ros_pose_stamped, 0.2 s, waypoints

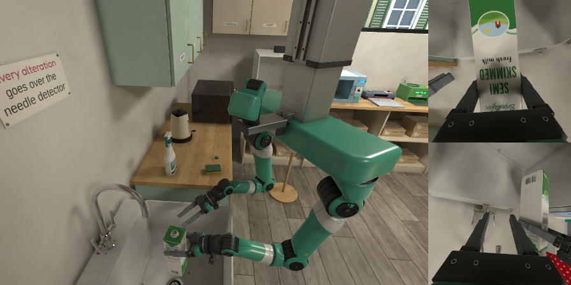R 361 -198 52, 88 0 -47, 0 100 0, 46. L 442 -98 58, 72 -60 -34, 64 77 1, 67. Base. Camera 551 460 860, -39 -77 -51, -90 44 3
right_pose: {position: {x: 0.3611, y: -0.1976, z: 0.0523}, orientation: {x: -0.002, y: 0.857, z: 0.000, w: 0.515}}
right_gripper: {position: 0.0459}
left_pose: {position: {x: 0.4419, y: -0.0978, z: 0.0580}, orientation: {x: 0.282, y: 0.769, z: -0.195, w: 0.540}}
left_gripper: {position: 0.0668}
base: {forward: 0.0000, left: 0.0000, turn_left: 0.000}

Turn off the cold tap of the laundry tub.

right_pose: {position: {x: 0.3613, y: -0.1975, z: 0.0521}, orientation: {x: -0.003, y: 0.858, z: 0.000, w: 0.514}}
left_pose: {position: {x: 0.4420, y: -0.0979, z: 0.0586}, orientation: {x: 0.282, y: 0.769, z: -0.195, w: 0.540}}
left_gripper: {position: 0.0565}
